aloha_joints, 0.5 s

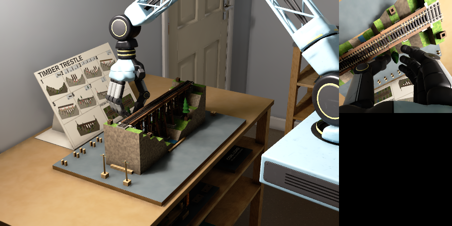R joints 16 43 29 93 -14 55 -52, 741 80 162, -14 13 -98, 39 92 6, 22, tips 0 -24 176, 30 21 178, 0 21 178, -30 21 178. Torso joints 582. Base. Camera -278 1166 834, 56 -72 -42, -79 -61 -1
[0.284, 0.758, 0.504, 1.624, -0.237, 0.965, -0.903, 0.15, 0.000, -0.024, 0.176, 0.030, 0.021, 0.178, 0.000, 0.021, 0.178, -0.030, 0.021, 0.178, 0.582, 0.000, 0.000, 0.000]

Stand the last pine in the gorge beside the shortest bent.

[0.304, 0.697, 0.503, 1.632, -0.206, 0.984, -0.871, 0.15, 0.000, -0.024, 0.176, 0.030, 0.022, 0.178, 0.000, 0.021, 0.178, -0.030, 0.021, 0.178, 0.582, 0.000, 0.000, 0.000]
